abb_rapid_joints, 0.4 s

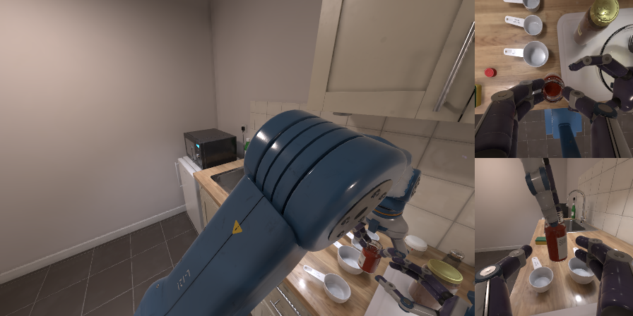R joints 123 -11 85 103 -83 -54, 614 78 186, 9 99 -5, 100 -9 1, 67, tips 0 -43 145, 12 41 147, -12 41 147. L joints 155 -14 88 17 -51 82, 618 126 233, 26 -5 -97, -11 -99 2, 25, tips 0 21 145, 12 -21 146, -12 -20 146. Torso joints 746. Camera 131 77 635, 51 77 -38, 83 -56 -2
T_ROB_R: MoveAbsJ [122.6,-10.6,84.6,102.9,-83.3,-53.8], vmax, fine, tool0;
T_ROB_R: g_MoveTo 67.0;
T_ROB_R: Set_thumb [0.0,-42.7,145.0];
T_ROB_R: Set_index [11.5,41.4,146.6];
T_ROB_R: Set_middle [-11.5,41.4,146.6];
T_ROB_L: MoveAbsJ [155.1,-14.0,88.5,17.2,-50.7,82.4], vmax, fine, tool0;
T_ROB_L: g_MoveTo 24.5;
T_ROB_L: Set_thumb [0.0,20.9,144.9];
T_ROB_L: Set_index [11.5,-21.3,146.3];
T_ROB_L: Set_middle [-11.5,-20.1,146.4];
Set_torso [745.8];

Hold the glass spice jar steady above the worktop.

T_ROB_R: MoveAbsJ [121.3,-15.0,81.1,107.0,-81.9,-51.8], vmax, fine, tool0;
T_ROB_R: g_MoveTo 50.8;
T_ROB_R: Set_thumb [0.0,-34.1,145.1];
T_ROB_R: Set_index [11.5,32.9,146.6];
T_ROB_R: Set_middle [-11.5,32.9,146.6];
T_ROB_L: MoveAbsJ [155.2,-14.1,88.5,17.3,-50.7,82.4], vmax, fine, tool0;
T_ROB_L: g_MoveTo 9.6;
T_ROB_L: Set_thumb [0.0,9.0,140.9];
T_ROB_L: Set_index [11.5,-11.1,143.0];
T_ROB_L: Set_middle [-11.5,-11.0,143.7];
